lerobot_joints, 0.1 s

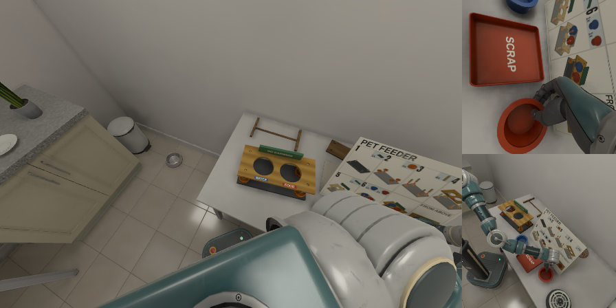R joints -47 36 74 49 69 -78 -97, -116 -679 33, -41 -6 -91, 90 13 -41, 14, tips 15 33 124, 24 61 125, 6 62 125, -10 41 66, -22 39 59. Torso joints 841. Base. Camera 111 -30 727, 48 -17 -86, -35 -94 0
{"j1.pos": -47.1, "j2.pos": 36.0, "j3.pos": 74.5, "j4.pos": 48.9, "j5.pos": 69.2, "j6.pos": -78.3, "j7.pos": -97.4, "grip.pos": 14, "thumb_x.pos": 15.3, "thumb_y.pos": 32.6, "thumb_z.pos": 124.4, "index_x.pos": 23.9, "index_y.pos": 61.2, "index_z.pos": 125.1, "middle_x.pos": 6.1, "middle_y.pos": 61.7, "middle_z.pos": 124.9, "ring_x.pos": -10.1, "ring_y.pos": 40.6, "ring_z.pos": 65.6, "little_x.pos": -21.6, "little_y.pos": 38.7, "little_z.pos": 59.5, "t1.pos": 841.4, "forward.pos": 0.0, "left.pos": 0.0, "turn_left.pos": 0.0}

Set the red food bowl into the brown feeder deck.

{"j1.pos": -47.2, "j2.pos": 36.0, "j3.pos": 74.6, "j4.pos": 48.7, "j5.pos": 69.3, "j6.pos": -78.3, "j7.pos": -97.6, "grip.pos": 7, "thumb_x.pos": 15.3, "thumb_y.pos": 36.6, "thumb_z.pos": 124.4, "index_x.pos": 23.9, "index_y.pos": 57.2, "index_z.pos": 125.1, "middle_x.pos": 6.1, "middle_y.pos": 57.6, "middle_z.pos": 124.9, "ring_x.pos": -10.1, "ring_y.pos": 40.6, "ring_z.pos": 65.6, "little_x.pos": -21.3, "little_y.pos": 38.6, "little_z.pos": 59.5, "t1.pos": 841.4, "forward.pos": -0.1, "left.pos": -0.1, "turn_left.pos": 0.0}
